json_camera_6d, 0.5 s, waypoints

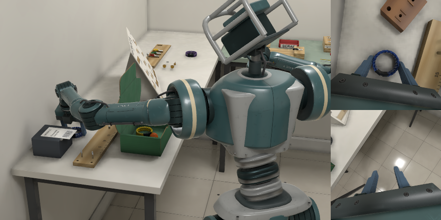R 319 -75 2102, -25 65 72, 84 -22 49, 43. L -363 86 2043, 7 77 64, 97 9 -21, 67. Base. Camera 1739, 0 -91 -41
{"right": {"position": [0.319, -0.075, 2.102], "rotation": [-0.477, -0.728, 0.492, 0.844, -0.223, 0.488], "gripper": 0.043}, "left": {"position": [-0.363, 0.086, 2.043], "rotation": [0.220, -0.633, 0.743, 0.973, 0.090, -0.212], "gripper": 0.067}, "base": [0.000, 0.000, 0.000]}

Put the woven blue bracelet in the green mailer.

{"right": {"position": [0.318, -0.076, 2.102], "rotation": [-0.477, -0.728, 0.492, 0.844, -0.223, 0.488], "gripper": 0.043}, "left": {"position": [-0.363, 0.048, 2.025], "rotation": [0.220, -0.633, 0.743, 0.973, 0.089, -0.212], "gripper": 0.060}, "base": [0.000, 0.000, 0.000]}
